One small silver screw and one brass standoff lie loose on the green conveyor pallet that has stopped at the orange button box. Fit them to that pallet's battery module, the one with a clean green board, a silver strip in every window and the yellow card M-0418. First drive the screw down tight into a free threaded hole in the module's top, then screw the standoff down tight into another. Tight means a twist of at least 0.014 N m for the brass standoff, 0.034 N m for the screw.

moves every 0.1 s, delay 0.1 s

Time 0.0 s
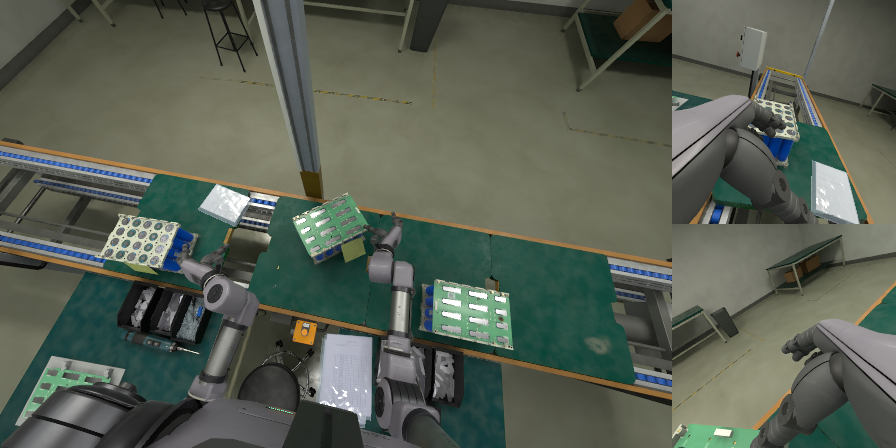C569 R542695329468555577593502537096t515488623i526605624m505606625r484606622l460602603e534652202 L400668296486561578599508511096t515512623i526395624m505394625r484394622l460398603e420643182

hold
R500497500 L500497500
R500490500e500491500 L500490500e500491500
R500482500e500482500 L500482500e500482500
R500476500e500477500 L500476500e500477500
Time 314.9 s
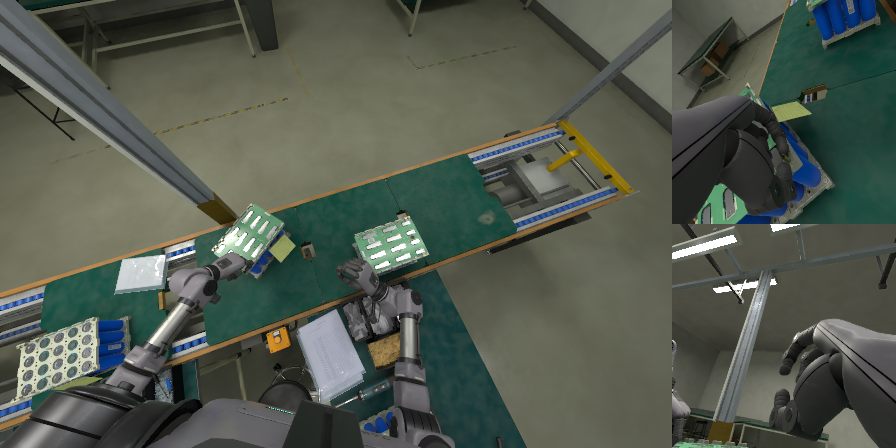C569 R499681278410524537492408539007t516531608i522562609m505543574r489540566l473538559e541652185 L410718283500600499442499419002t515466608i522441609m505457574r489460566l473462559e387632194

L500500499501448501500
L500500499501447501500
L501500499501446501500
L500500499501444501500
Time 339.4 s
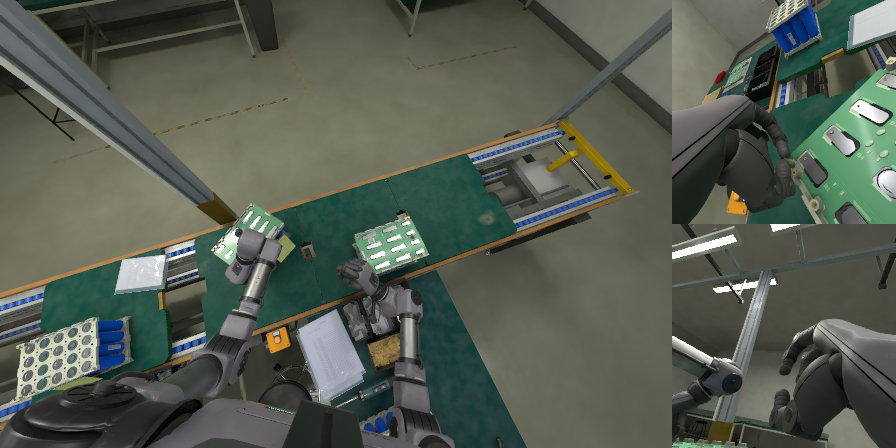C569 R499681278410524537492408539007t516531608i522562609m505543574r489540566l473538559e541652185 L411718282500600500571500571000t515463608i521447609m505456568r489459560l473461554e433652221

L499500499500542500500r500499498
L498500499501550500500t501496498i500504498m500499498l500500499
L498500500501555500500t501495498r500499498l500499498
L498500500500556500500t501494497i499505497m500499498r500499498
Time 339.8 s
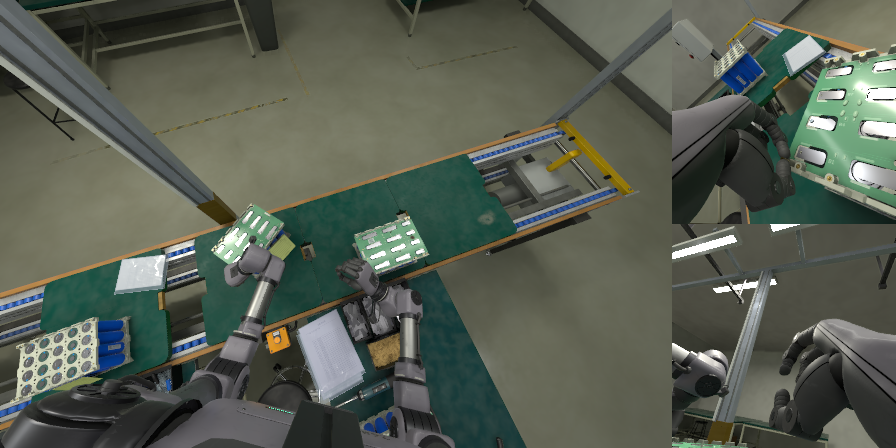C569 R499681278410524537492408539007t516531608i522562609m505543574r489540566l473538559e541652185 L410718282500600500598500519000t515462608i521447609m505456565r488458558l473461553e435653209

L498500501500557500500t502493497m500500498
L498500501501557500500
L498500501501557500500
L499500501501556499500
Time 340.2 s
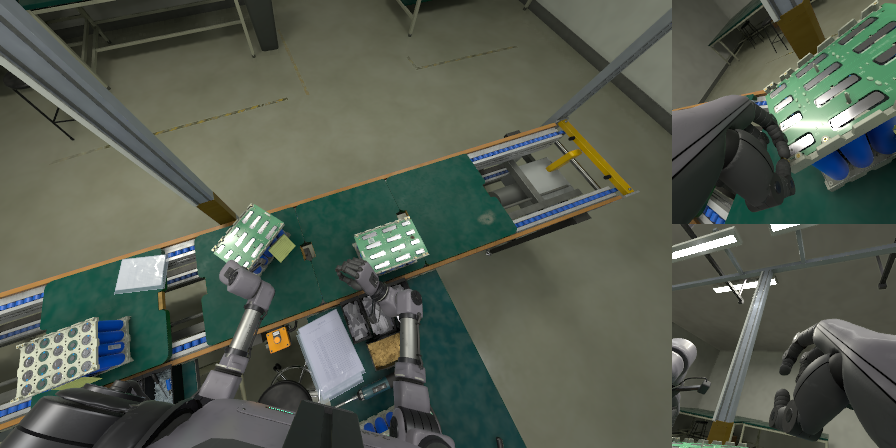C569 R499681278410524537492408539007t516531608i522562609m505543574r489540566l473538559e541652185 L410718282500600499582500442000t515462608i521448609m505455563r488457556l472460551e428649191

L499500502501557499500
L500500502501556499500
L500500502500554499500
L500500502500552499500
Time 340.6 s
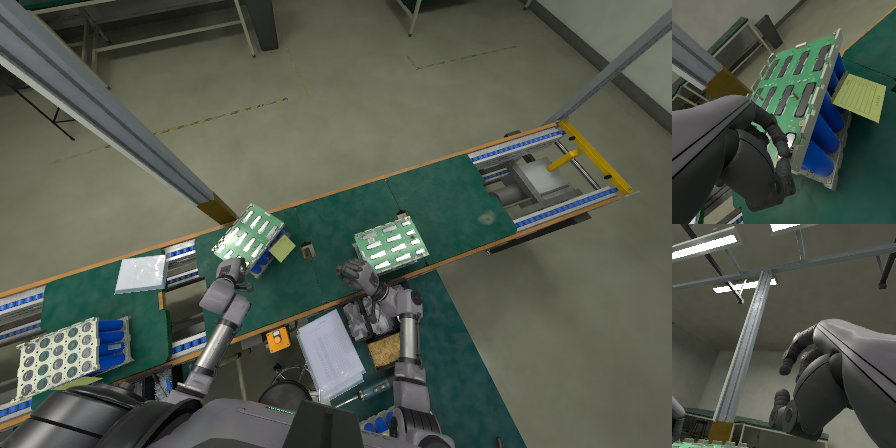C569 R499681278410524537492408539007t516531608i522562609m505543574r489540566l473538559e541652185 L410718283499600500516500401000t515462608i521447609m505455563r488457556l472460551e410642183

L500500502500551499500
L500500502500551499500
L501500501500549499500
L501500501500551499500
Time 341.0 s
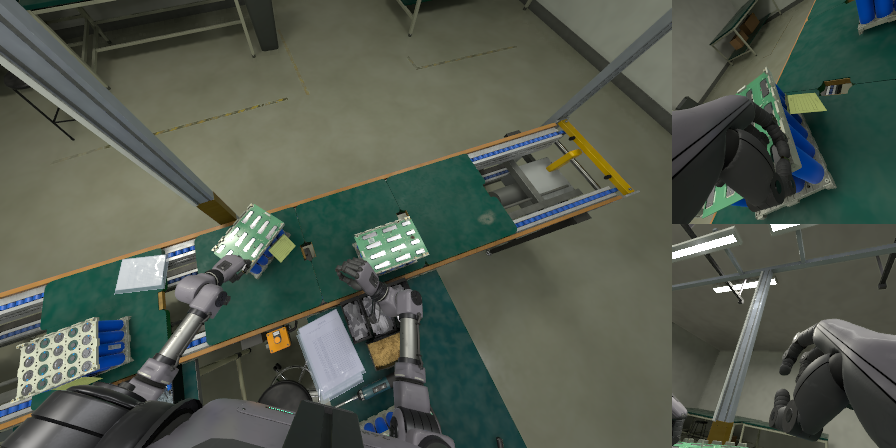C569 R499681278410524537492408539007t516531608i522562609m505543574r489540566l473538559e541652185 L410718283499600500447500415000t516462608i521447609m505455563r488457556l472460551e391634190

L502500501499553499500
L502499501499556499500
L502499500499557499500
L502499499499557499500
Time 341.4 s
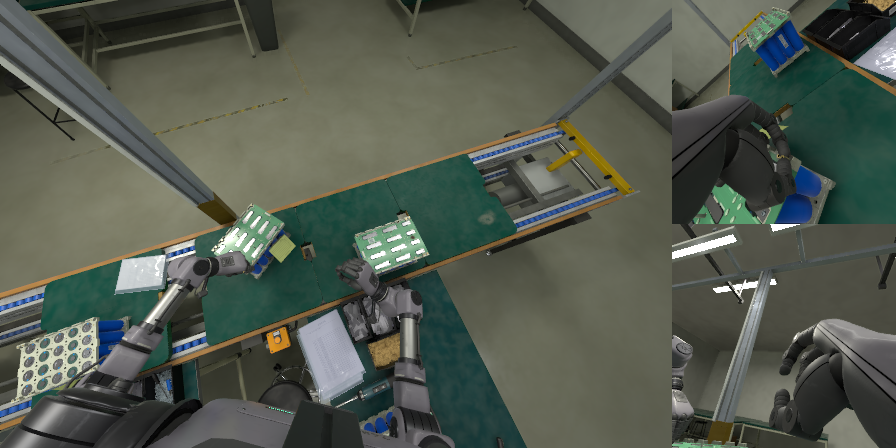C569 R499681278410524537492408539007t516531608i522562609m505543574r489540566l473538559e541652185 L411718283499600501403499474000t517461608i521447609m505455563r488457556l472460551e383632206

L502499499498556499500t499495497i499507496
L502500500498557500500
L502499500499554500500
L502499500499549500500
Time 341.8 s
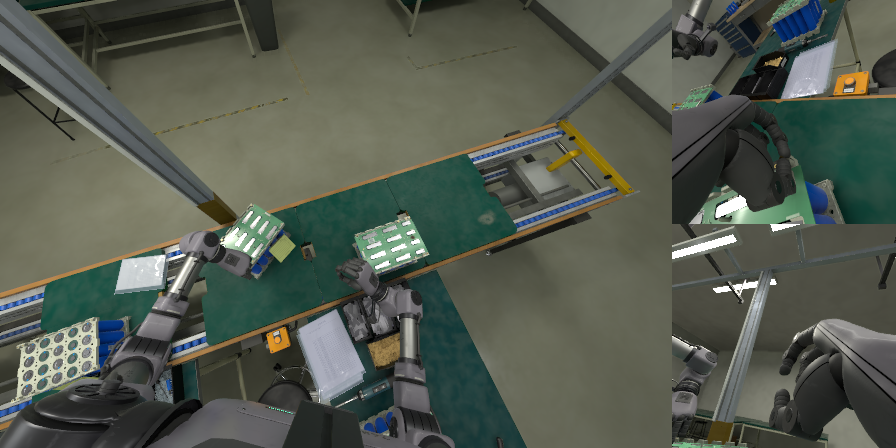C569 R499681278410524537492408539007t516531608i522562609m505543574r489540566l473538559e541652185 L411718283500600501413499550000t516462608i521447610m505455563r488457556l472460551e393640222

L501499500499539500500t500496499i499504498
L501499500499522501500t500499500i500501500
L501499500499508501500t500501500i500499500
Li500499500
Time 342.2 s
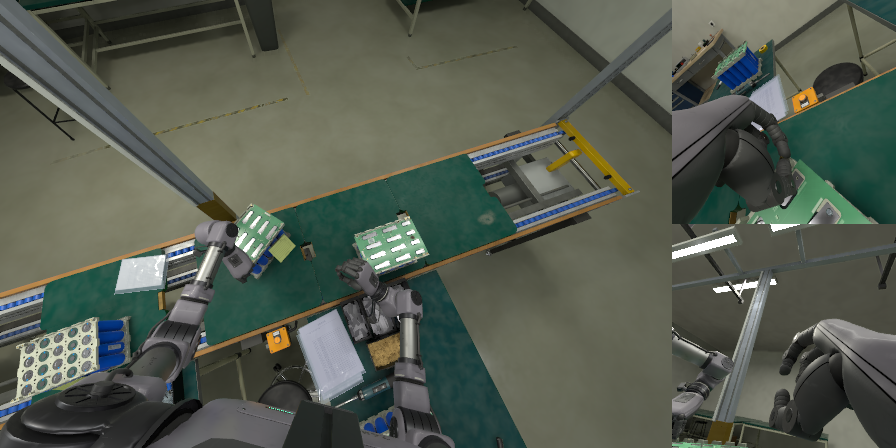C569 R499681278410524537492408539007t516531608i522562609m505543574r489540566l473538559e541652185 L411718283500600501444500583000t516462608i521447610m505455563r488457556l472460551e406645230

Lt500501500i500498500
Lt500501500
Lt500503500i500496500
Lt500504499
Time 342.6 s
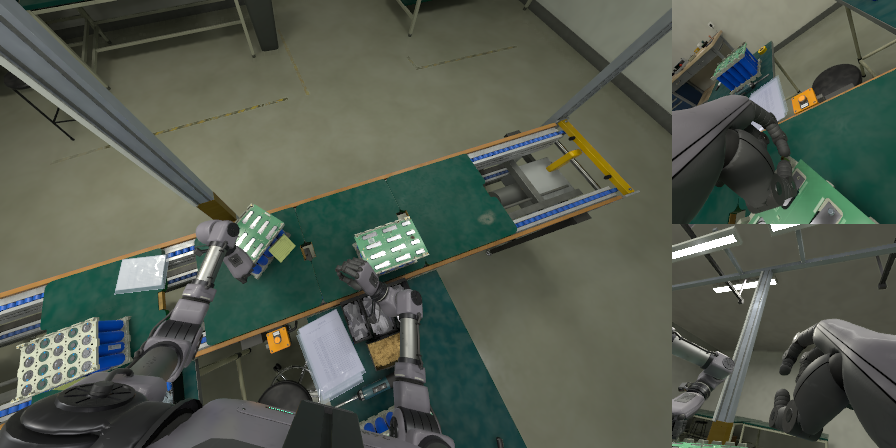C569 R499681278410524537492408539007t516531608i522562609m505543574r489540566l473538559e541652185 L412718283500600500444500583000t516464608i522445610m505455563r488457556l472460551e406645230

Lt500502500m500500501
Li500498500m500501505r500502504l500501504
L500500501500495500500m500500506r500501505l501502505
L500500501500482500500m500500506r500501505l501502506
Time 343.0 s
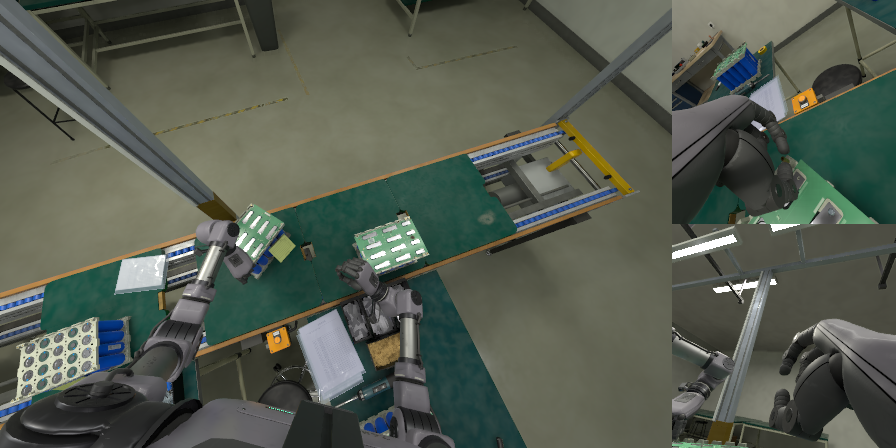C569 R499681278410524537492408539007t516531608i522562609m505543574r489540566l473538559e541652185 L412718283500600500444500583003t516467608i522441610m505456566r488459558l472461553e407646230

L499500501500467500500m500500506r500501505l500501504
L498500501500454500500m500501505r500501505l500500503
L498500501500447500500
L498500501501444499500l500500501
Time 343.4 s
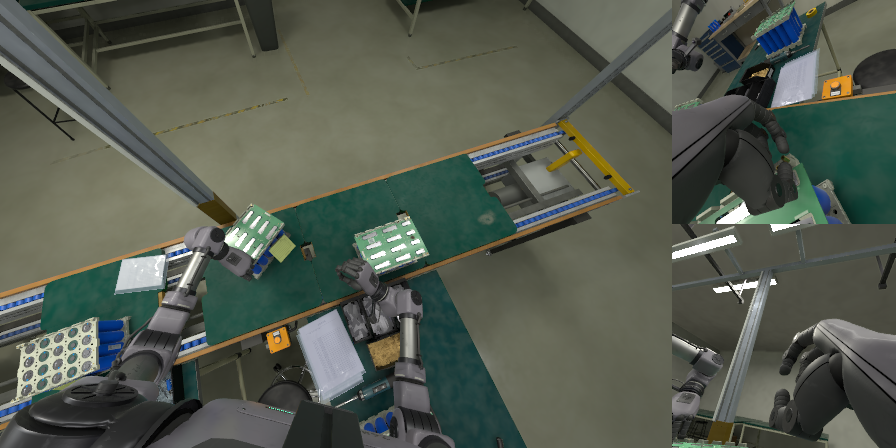C569 R499681278410524537492408539007t516531608i522562609m505543574r489540566l473538559e541652185 L411718283499600499411499546003t516467608i522441610m505457573r489460565l473462559e397642225

L499499500501442499500m500500501
L498499500501442499500
L499500500501444499500
L498500500501444500500
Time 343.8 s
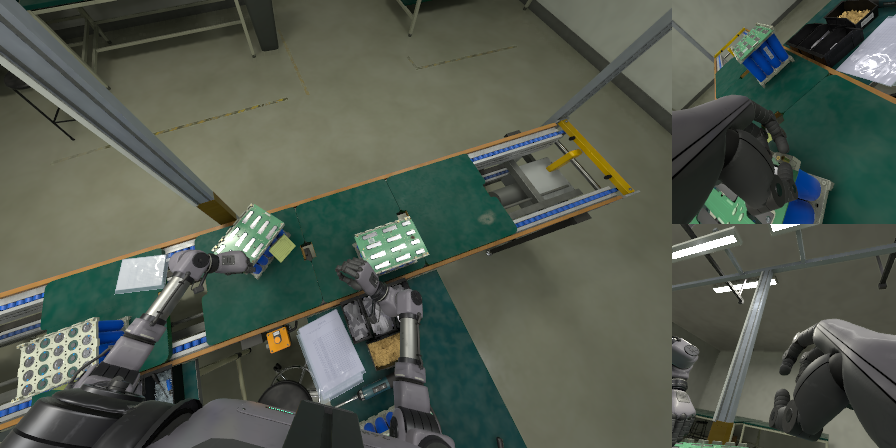C569 R499681278410524537492408539007t516531608i522562609m505543574r489540566l473538559e541652185 L411718284499600499405499468003t516467608i522441610m505457574r489460566l473462559e383633210

L499500500501446500500
L499500499502447500500
L500500499502450500500
L500499499502451500500
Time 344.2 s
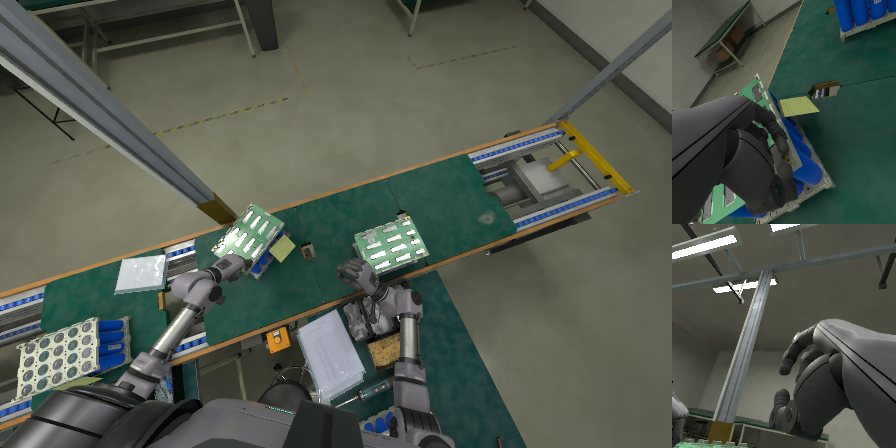C569 R499681278410524537492408539007t516531608i522562609m505543574r489540566l473538559e541652185 L410718283500600499453499412003t516467608i522441610m505457574r489460566l473462559e388633193

L500499499501450501500
L500500499501447501500
L500500499501446501500
L500500499501444501500
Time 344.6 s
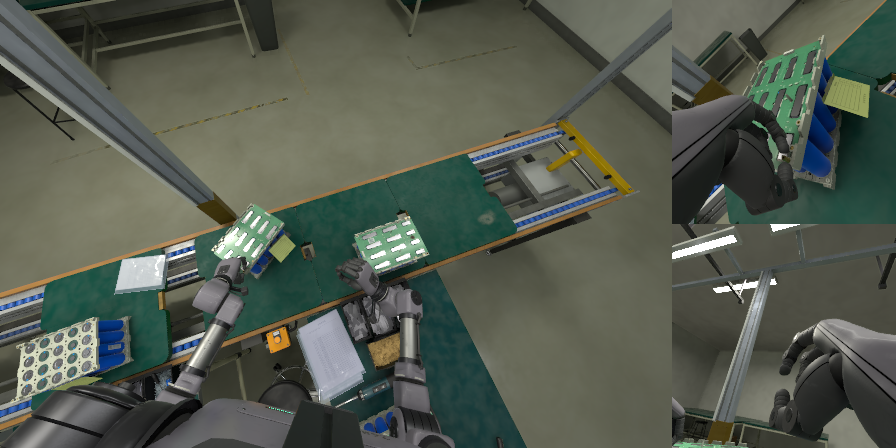C569 R499681278410524537492408539007t516531608i522562609m505543574r489540566l473538559e541652185 L410718283501600499522499402003t516467608i522441610m505457574r489460566l473462559e406640183

L501500499500443501500
L501500500500442501500
L501500499500442502500
L501499499499443502500
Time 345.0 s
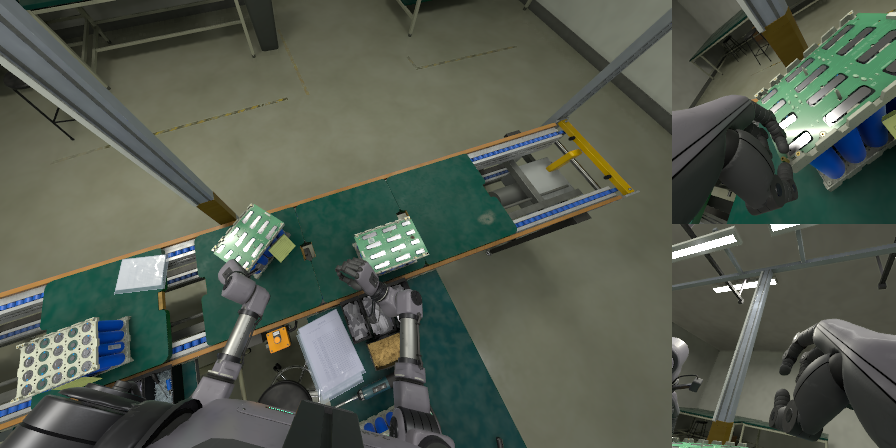C569 R499681278410524537492408539007t516531608i522562609m505543574r489540566l473538559e541652185 L410718282501600501585499448003t516467608i522441610m505457574r489460566l473462559e424647188

L502499499499444501500
L502499500499443500500
L502500500499443500500
L501499500499447501500
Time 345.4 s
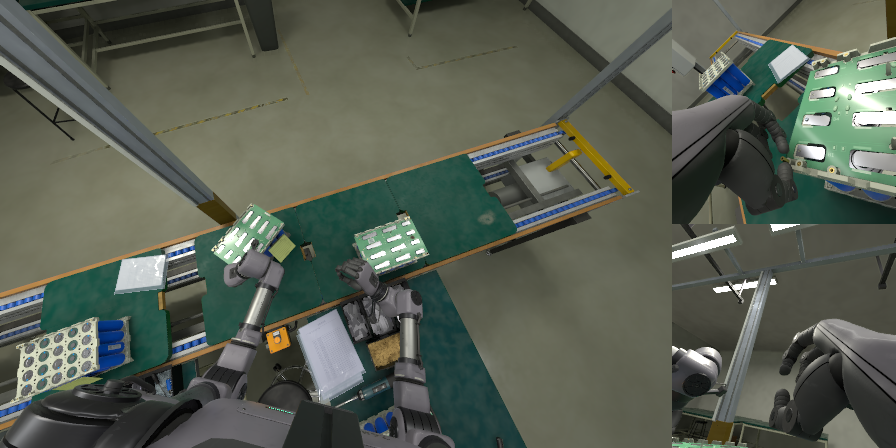C569 R499681278410524537492408539007t516531608i522562609m505543574r489540566l473538559e541652185 L411718282501600501597499524003t516467608i522441610m505457574r489460566l473462559e434652205

L501499500499454501500
L501499500498469500500
L500499500498484500500
L501499500499496500500
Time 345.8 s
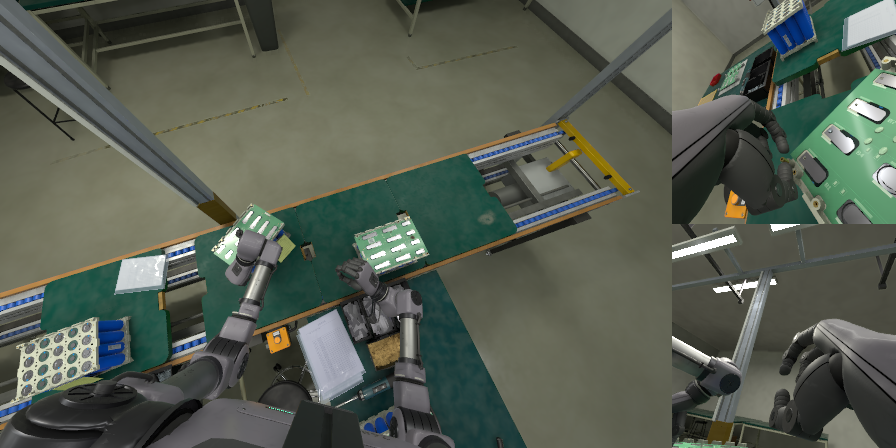C569 R499681278410524537492408539007t516531608i522562609m505543574r489540566l473538559e541652185 L411718282500600500570500571003t516467608i522441610m505457574r489460566l473462559e433653220

L501500500
Li500501500
Lt500496500i500504500
Lt500495500i500505500
Li500505500
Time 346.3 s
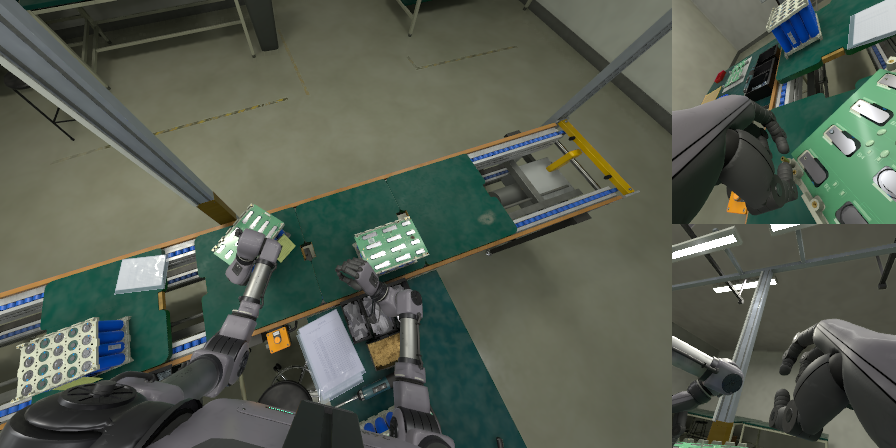C569 R499681278410524537492408539007t516531608i522562609m505543574r489540566l473538559e541652185 L411718282500600500569500572002t516466608i522442610m505457574r489460566l473462559e433652221

Lt500501500i500505500
Li500501499
Lt501497498i500503497m500500499r500500499l500500499
Lt501492497i500505496m500500497r500500497l500500497
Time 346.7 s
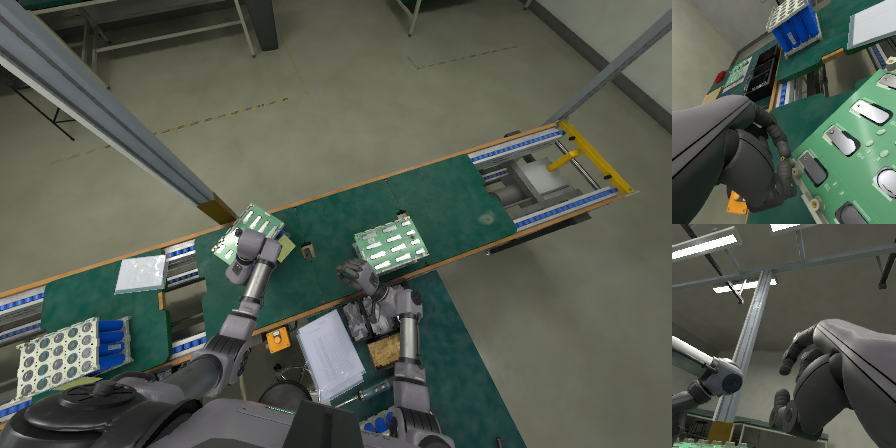C569 R499681278410524537492408539007t516531608i522562609m505543574r489540566l473538559e541652185 L411718282500600500569500572000t516464608i521447610m505457574r489460566l473462559e433652221

Lt500496498i500503498
Lt500497499i500504499m500500497r500500497
Li500504498m500500497r500500497l500500498
L499500500500509500500m500500497l500500498
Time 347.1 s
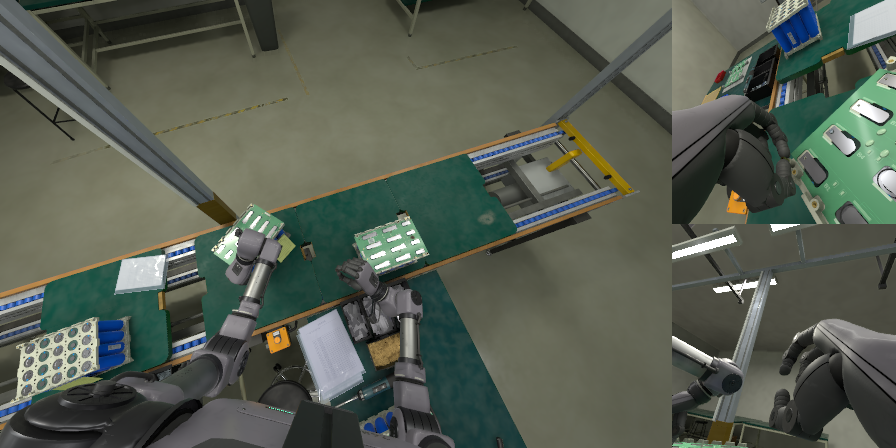C569 R499681278410524537492408539007t516531608i522562609m505543574r489540566l473538559e541652185 L411718282500600500569500572000t515463608i521447609m505457571r489460563l473462557e433652221

L499500500500525500500t501496499i500504498m500500497r500500497l500500498
L499500499500541500500m500500497l500499498
L499501499500550500500m500500497r500499497l500499498
L498501500501555500500t501495497i500505497m500500497l500499498
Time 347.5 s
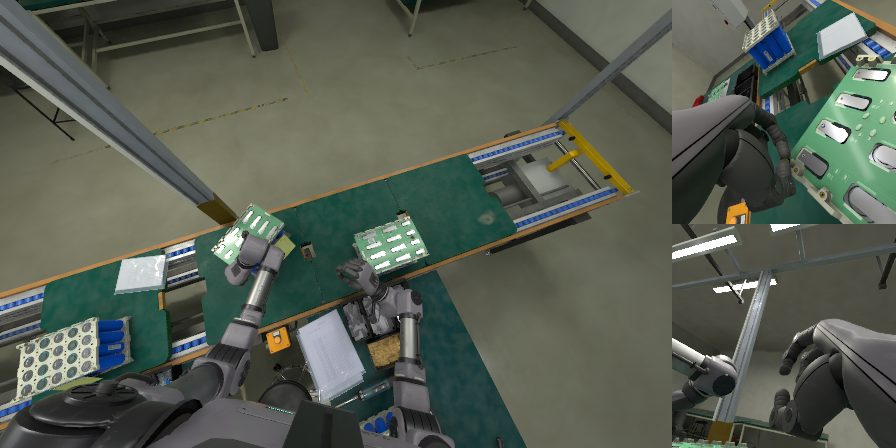C569 R499681278410524537492408539007t516531608i522562609m505543574r489540566l473538559e541652185 L411718282500600500588500547000t516463608i521447609m505457567r489460559l473462554e434653214

L498500500501558500500t501494497i500506497r500499498l500499498
L498500500501559500500t501493497i500507496m500499498r500499499
L498500501500558500500t500492496i499508495r500499499l500499499
L498500501500553500500t500491496r500499499
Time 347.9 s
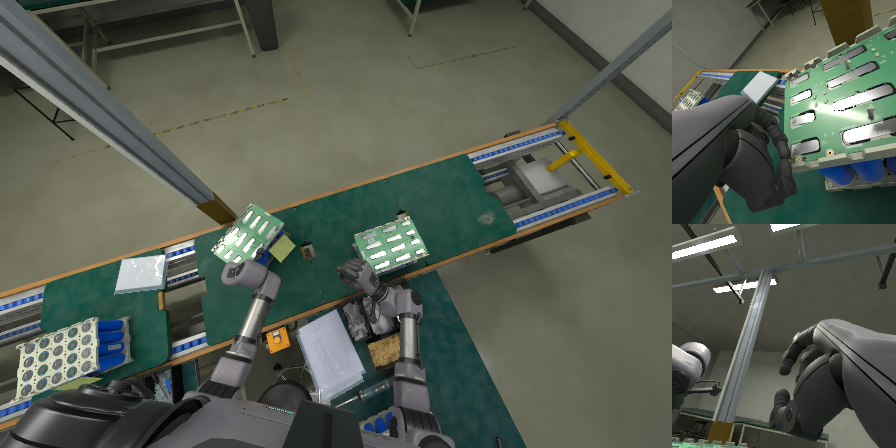C569 R499681278410524537492408539007t516531608i522562609m505543574r489540566l473538559e541652185 L410718282500600500596500471000t516463608i521448609m505456564r488458557l472461552e431650195

L498500501501547500500m500499499
L498500500501532499500t501496498i500504498
L498499500501516499500t501500500i500499500m500501500r500501501
Lt500501500m500501501
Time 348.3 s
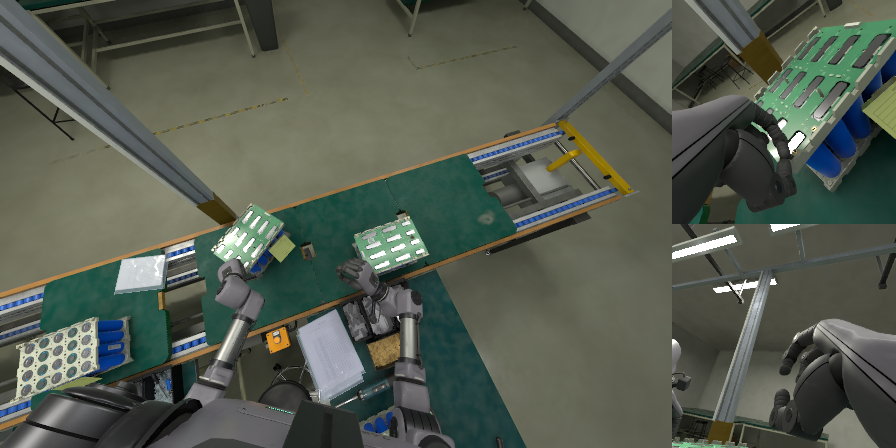C569 R499681278410524537492408539007t516531608i522562609m505543574r489540566l473538559e541652185 L410718283499600500559500419000t516463608i521448609m505455563r488457556l472460551e419645185

Lt499501500i500498500
L499500500t499501500
L500500500500500500500t499501500i500498500
Lt500505500i501495500m500500501r500500501l500501501
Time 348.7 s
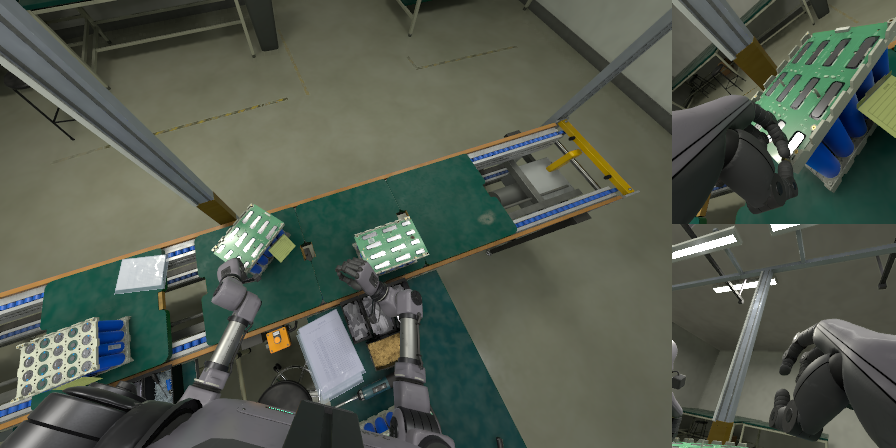C569 R499681278410524537492408539007t516531608i522562609m505543574r489540566l473538559e541652185 L410718283500600500556500417000t517465608i521446609m505456564r488458557l472460551e418645184

Lt499505500i500494500m500501505r500501504l500501504
Lt499503500m500500506r500501505l500501504
Lt499500500m500500506r500501506l500501505
Lt500498500m500500505r500501505l500501504
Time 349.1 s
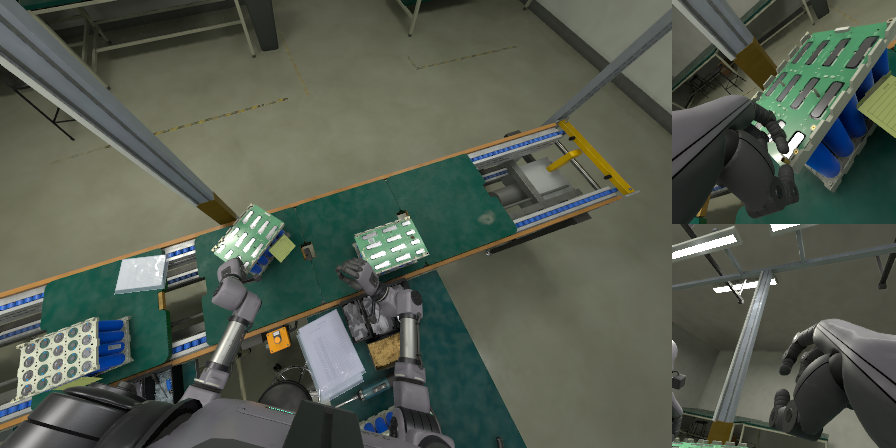C569 R499681278410524537492408539007t516531608i522562609m505543574r489540566l473538559e541652185 L410718283500600500556500417006t516469608i522441609m505457568r489459560l473461554e418645184

Lm500500504l500501504
Lt500499500r500500502
hold
Li500499500m500500501
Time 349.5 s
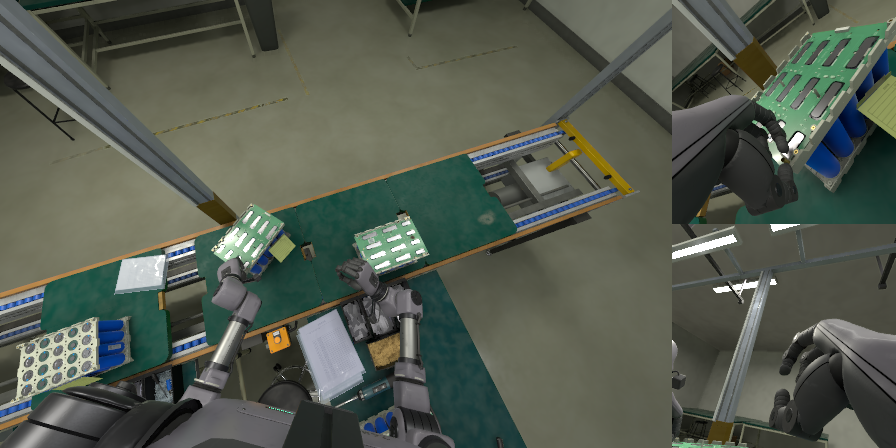C569 R499681278410524537492408539007t516531608i522562609m505543574r489540566l473538559e541652185 L410718283500600500556500417004t516468608i522440609m505456574r489460566l473462559e418645184

L500495500t500504500i500496500
L500487500t500501500i500499500
L499478497500498500500t500503500i500497500
L498471493500495500500t500502500
L497468486500490500500t500504500i500496500
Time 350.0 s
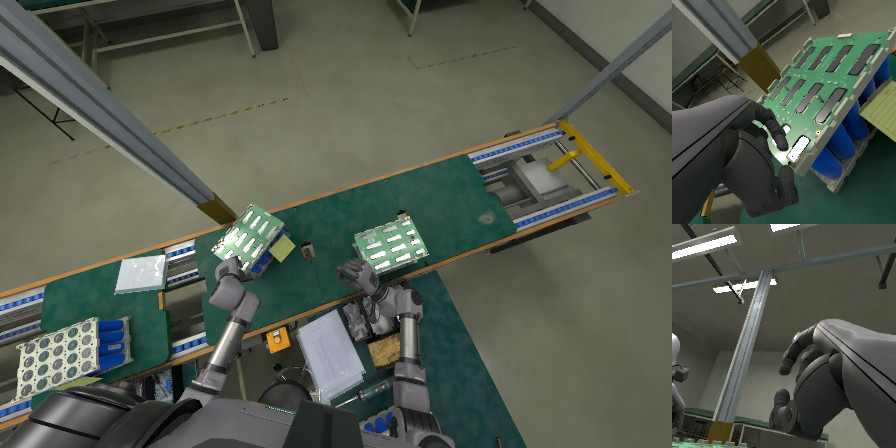C569 R499681278410524537492408539007t516531608i522562609m505543574r489540566l473538559e541652185 L410713282500600500557500418008t516470608i522438609m505456574r489460566l473462560e417644183

L496469479500486500500t500504500
L495472476500484500500i500498500
L495474476499484500500t500502500i500498500
L496478481499486500500t500503500i500497500
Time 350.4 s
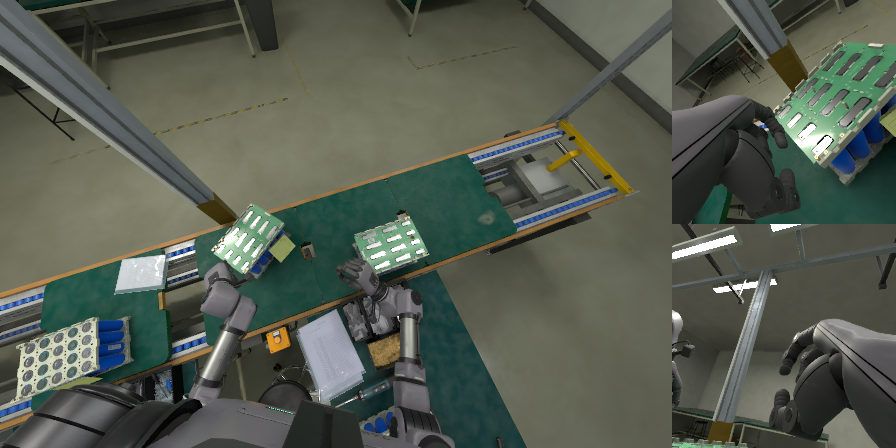C569 R499681278410524537492408539007t516531608i522562609m505543574r489540566l473538559e541652185 L408700275500600501570500429014t515474608i523434609m505456574r489460566l473462560e417640176

L497484486500489500500t500506500i501494500
L498491492500493500500t500509500i501491500
L499496496t500510503i501490503
Lt500510507i501489508
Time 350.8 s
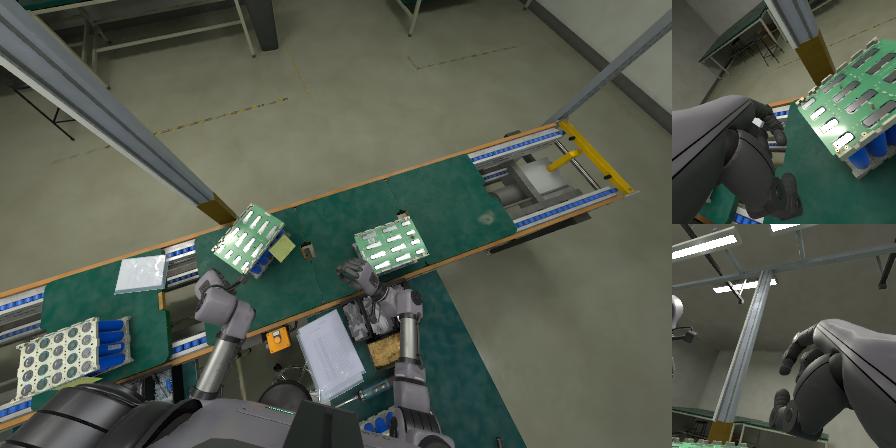C569 R499681278410524537492408539007t516531608i522562609m505543574r489540566l473538559e541652185 L407693269500600501581500441023t515480608i523428609m505456574r489460566l473462560e418638172

Lt500511512i501492511
Lt500510512i501490512
Lt500506508
hold
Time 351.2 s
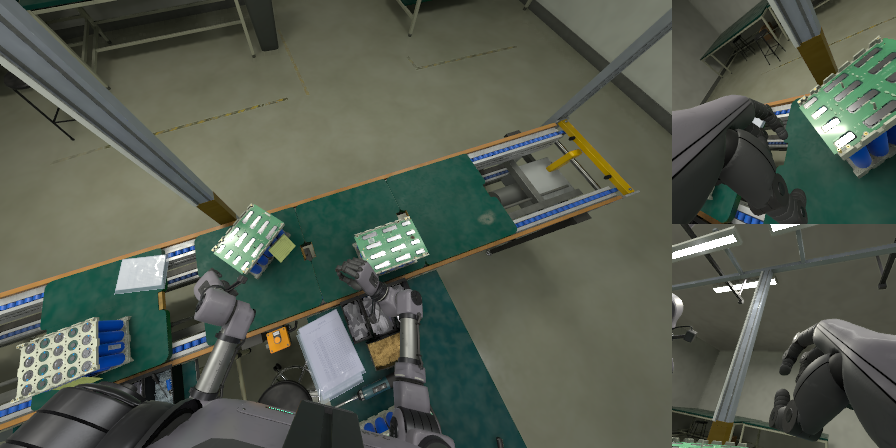C569 R499681278410524537492408539007t516531608i522562609m505543574r489540566l473538559e541652185 L407693268500600500581500442043t515494620i524414622m505456574r489460566l473462560e418638172

hold
Lt500501501
hold
hold
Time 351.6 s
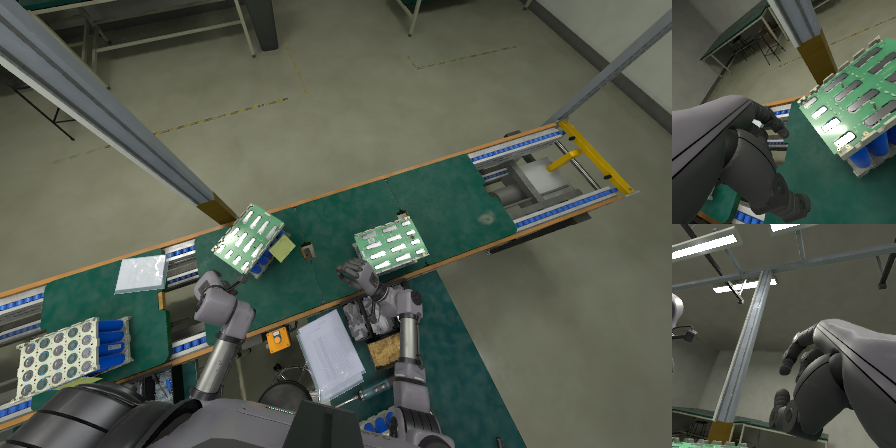C569 R499681278410524537492408539007t516531608i522562609m505543574r489540566l473538559e541652185 L407693268500600500581500442047t515496624i524410625m505456574r489460566l473462560e418638172

hold
hold
hold
hold
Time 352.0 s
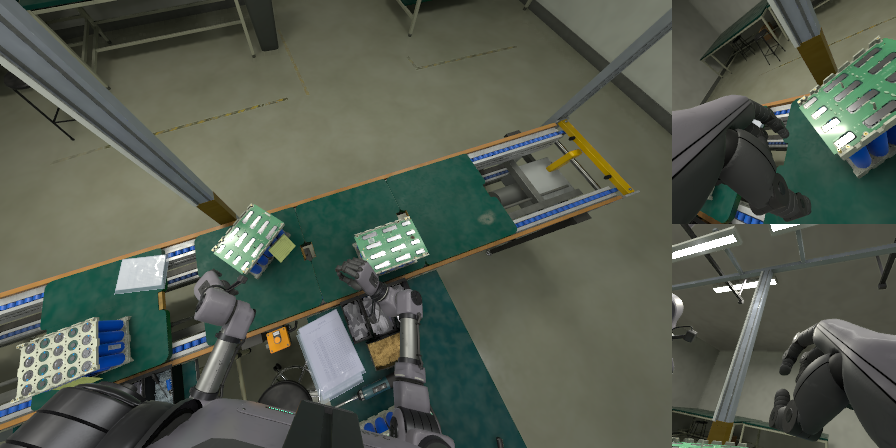C569 R499681278410524537492408539007t516531608i522562609m505543574r489540566l473538559e541652185 L407693268500600500581500442049t515497625i524410625m505456574r489460566l473462560e418638172

hold
hold
hold
hold
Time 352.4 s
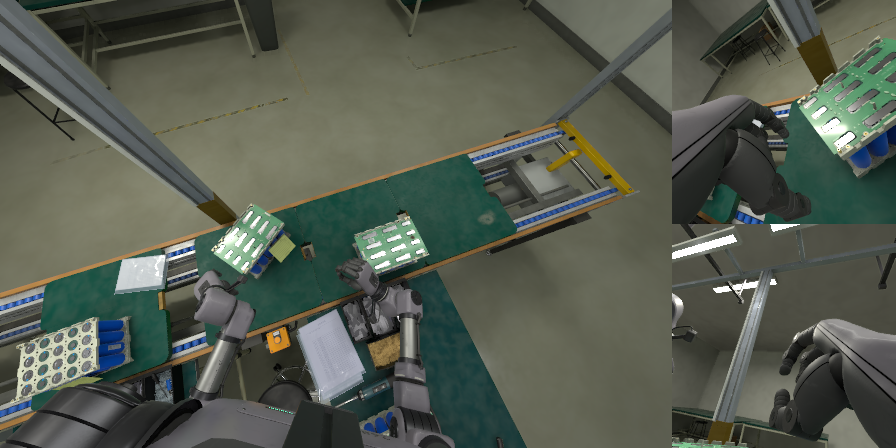C569 R499681278410524537492408539007t516531608i522562609m505543574r489540566l473538559e541652185 L407693268500600500581500442049t515497625i524410625m505456574r489460566l473462560e418638172

done
